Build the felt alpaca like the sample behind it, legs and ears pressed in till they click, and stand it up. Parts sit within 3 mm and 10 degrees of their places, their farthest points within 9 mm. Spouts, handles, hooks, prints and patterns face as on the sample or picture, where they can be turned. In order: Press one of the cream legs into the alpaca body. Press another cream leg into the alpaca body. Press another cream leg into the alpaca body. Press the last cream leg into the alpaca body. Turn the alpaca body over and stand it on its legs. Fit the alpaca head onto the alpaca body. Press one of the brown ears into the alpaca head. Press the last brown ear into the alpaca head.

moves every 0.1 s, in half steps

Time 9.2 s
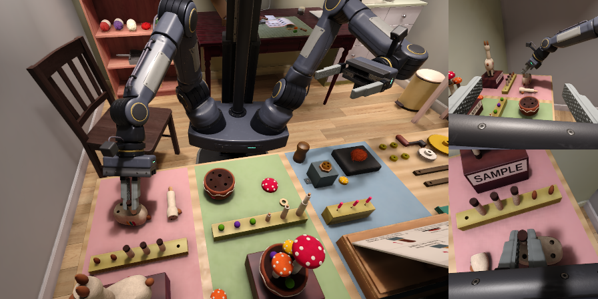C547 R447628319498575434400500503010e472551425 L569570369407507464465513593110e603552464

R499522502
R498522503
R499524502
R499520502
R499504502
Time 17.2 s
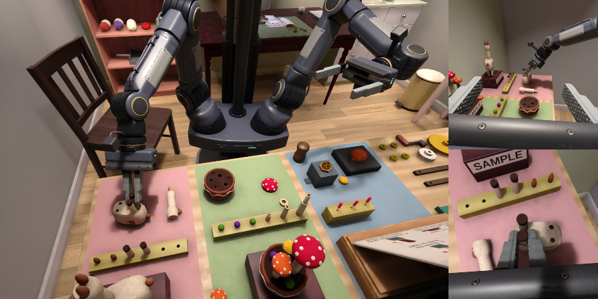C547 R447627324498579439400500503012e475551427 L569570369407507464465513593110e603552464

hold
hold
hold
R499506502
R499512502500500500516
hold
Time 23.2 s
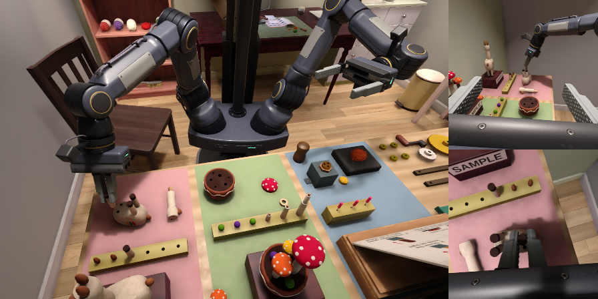C547 R436621320499590457400500502010e473557414 L569570369407507464465513593110e603552465

R501542503e507506488
R499530502
R499522502
R499522502
R499522502
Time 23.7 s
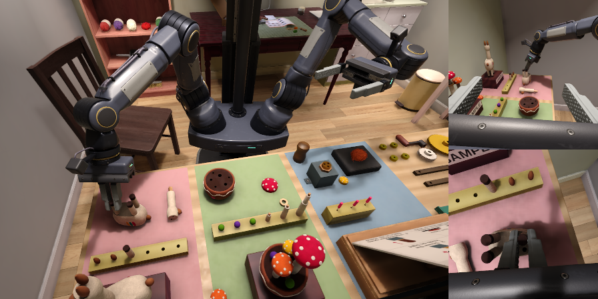C547 R436628320499590457400500502011e474558412 L569570369407507464465513593110e603552465

R501522503
R501524503
R500520500
R500506500
R499490502
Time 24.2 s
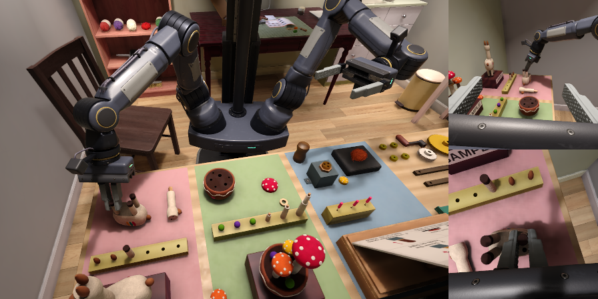C547 R436628320499590457400500502012e474558411 L569570369407507464465513593110e603552464

R501486503
R501486503
hold
hold
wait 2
R499504502
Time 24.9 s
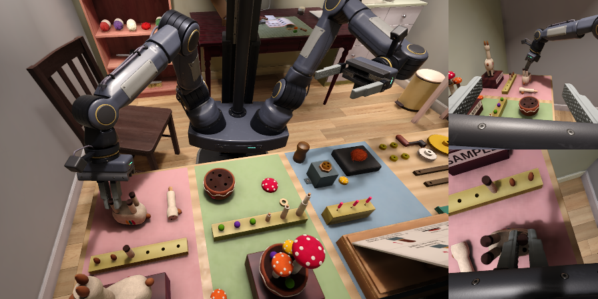C547 R436627320499590457400500502012e474557412 L569570369407507464465513593110e603552465

R499510502500500500516
R499510502
hold
hold
hold
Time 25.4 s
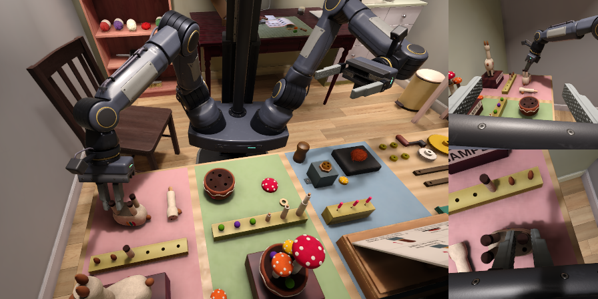C547 R436628320499590457400500502027e474558412 L569570369407507464465513593110e603552465

hold
R502494501
R502474501
R501450498
R508438486498500499500
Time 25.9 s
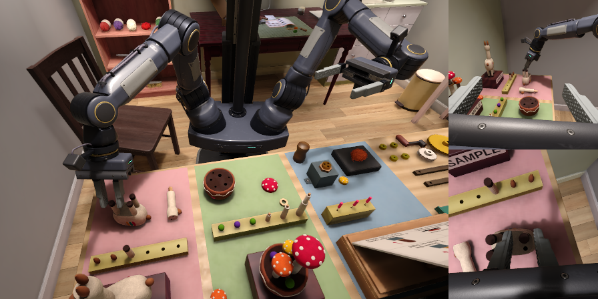C547 R436623319499590457400500502028e474557412 L569570369407507464465513593110e603552465

R521448468
R535490448497498501500
R541532438497498501500
R540550440496500500500
R535544448
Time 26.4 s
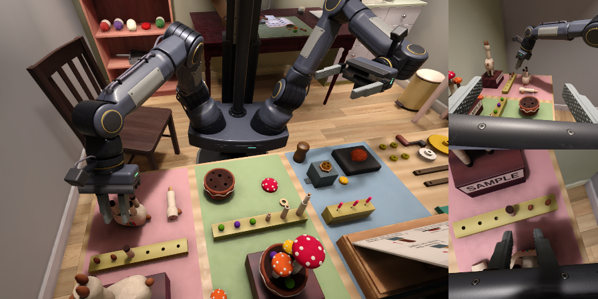C547 R444623307500590456400500501028e477563404 L569570369407507464465513593110e603552465

R530534460
R519524472
R510512487
hold
hold
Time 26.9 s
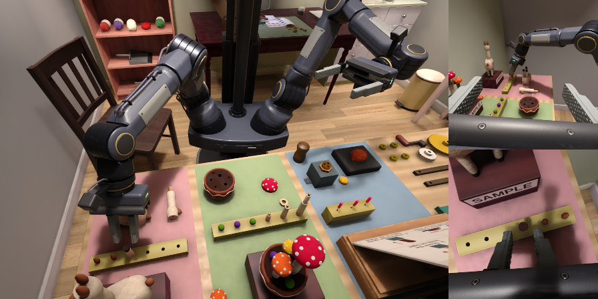C547 R449629300500589455400500501028e479568398 L569570369407507464465513593110e603552465

R499498502
R500502500
R500516493
R497532485
R497538482
R500532484
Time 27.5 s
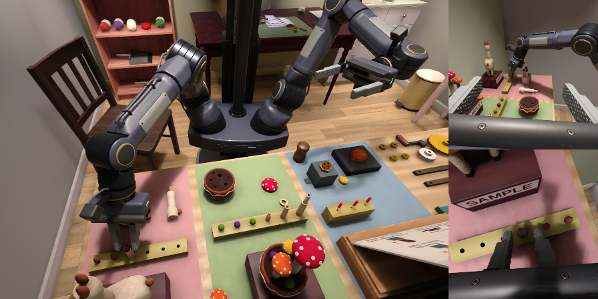C547 R449635297500589455400500501028e479571395 L569570369407507464465513593110e603552465

R501518491
hold
hold
R499498502498500499472
hold
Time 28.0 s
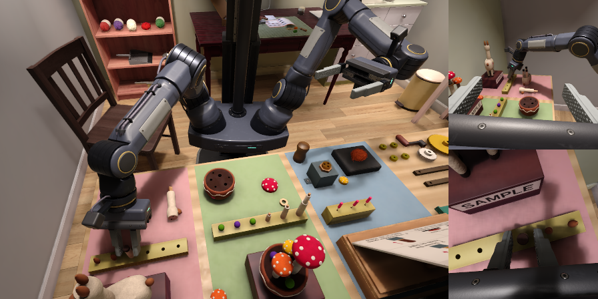C547 R449637296500589454400500501028e478572394 L569570369407507464465513593110e603552465

hold
R501498503
hold
hold
R499492502
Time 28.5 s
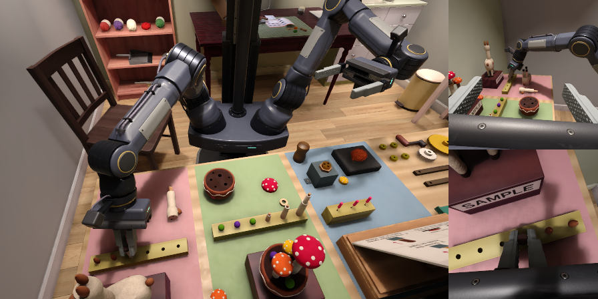C547 R449637296500589454400501501010e478572394 L569570369407507464465513593110e603552465

R499466502
R497436505
R491410523499498502500
R482402543500496500500
R470416568500494500500
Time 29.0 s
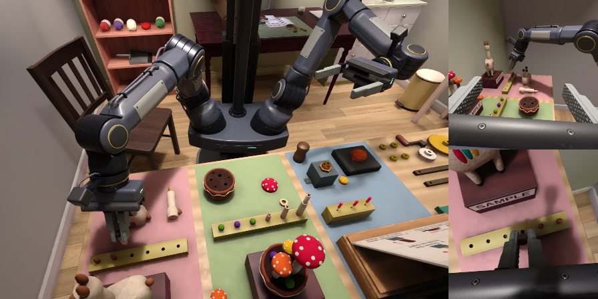C547 R447621300500589454400500500010e477566400 L569570369407507464465513593110e603552465

R462440586500492500500
R459464594500492500500e483450573
R460480590502492501500e482458568
R468494572503494499500
R477498551500496500500
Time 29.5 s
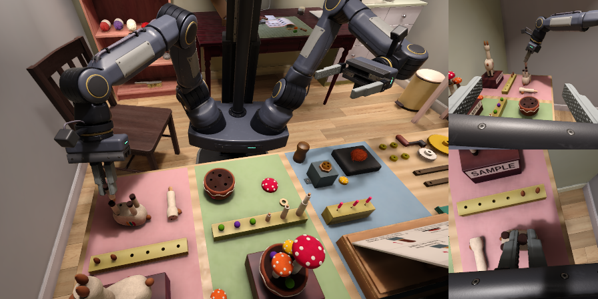C547 R438612321503589454400500493010e471554418 L569570369407507464465513593110e603552464

R489500526500498500500
hold
hold
hold
R499524502
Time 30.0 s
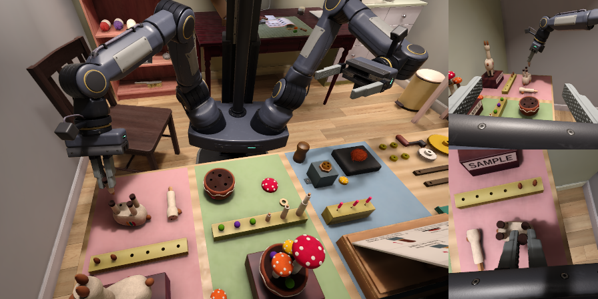C547 R436612325504589454400500492010e470553421 L569570369407507464465513593110e603552464

R499548502
R499560502
R501554503
R501542503497500501500
R499530502
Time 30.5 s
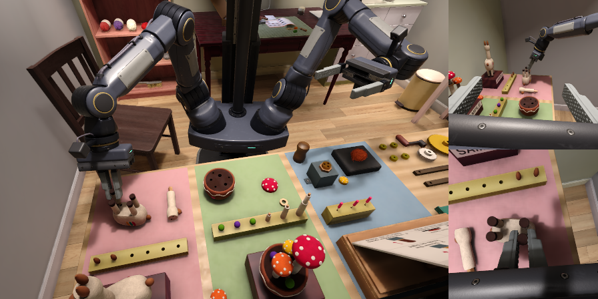C547 R436625325504589454400500492011e470554419 L569570369407507464465513593110e603552464

R499522502
R500522500
R502522501
R501522503
R501524503
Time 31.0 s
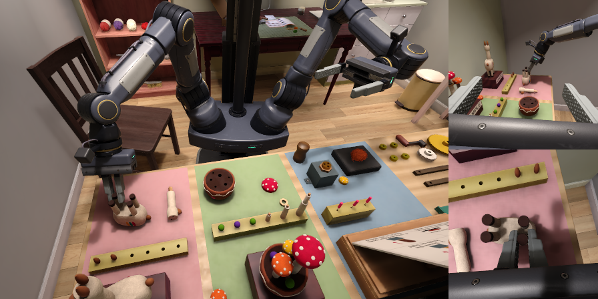C547 R436628325503588452400500492012e470554418 L569570369407507464465513593110e603552464

R499520502
R499504502
R499488502
R500486500
hold
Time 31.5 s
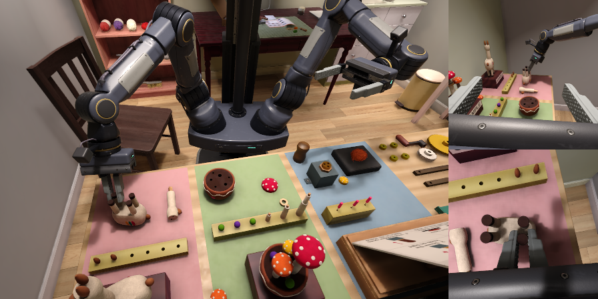C547 R436627324503588454400500492012e470554418 L569570369407507464465513593110e603552464

R501494503
hold
hold
hold
R504470505500498496500 L488502497501498503472
